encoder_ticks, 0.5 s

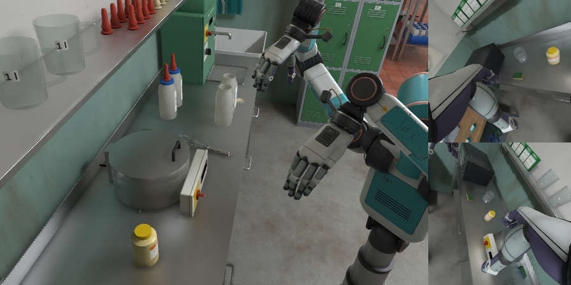R joints 38 112 24 111 -61 101 -151, 260 -370 528, 0 0 -100, 100 0 0, 93, tips 15 -10 122, 21 103 119, 4 105 123, -13 105 119, -28 101 98. L joints 124 14 -73 93 85 -105 78, 449 -58 474, 0 0 -100, -100 0 0, 93, tips 15 10 122, 21 -103 119, 4 -105 123, -13 -106 119, -28 -102 98. Torso joints 440. Camera 975 303 993, -48 -66 -58, -82 57 3
2477,3326,2321,3305,1355,3198,325,93,15,-10,122,21,103,119,4,105,123,-13,105,119,-28,101,98,3460,2205,1213,3105,3021,848,2933,93,15,10,122,21,-103,119,4,-105,123,-13,-106,119,-28,-102,98,440

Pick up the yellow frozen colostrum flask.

2489,3328,2336,3299,1361,3211,326,93,15,-10,122,21,103,119,4,105,123,-13,105,119,-28,101,98,3456,2196,1251,3108,3004,812,2936,93,15,10,122,21,-103,119,4,-105,123,-13,-106,119,-28,-102,98,391
